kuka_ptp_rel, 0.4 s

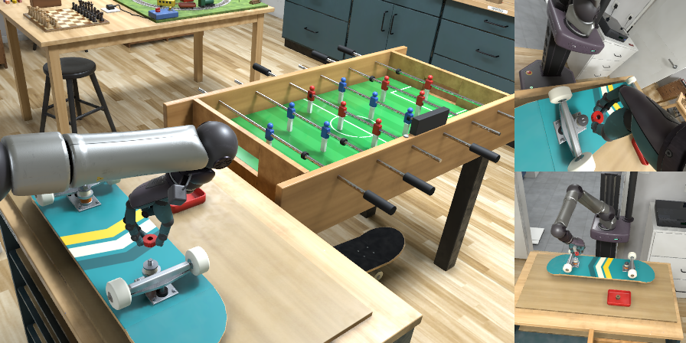R joints 46 49 50 63 -8 108 -133, 505 -127 150, 0 1 -100, -68 73 0, 18, tips 15 30 124, 24 63 126, 7 64 125, -10 43 56, -22 42 51. Torso joints 578. Camera 196 -854 774, 51 69 -52, 82 -57 6

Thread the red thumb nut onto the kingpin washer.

PTP_REL {A1 0.01, A2 0.04, A3 0.22, A4 0.07, A5 -1.42, A6 0.78, A7 -2.65}
GRIP(3.1)
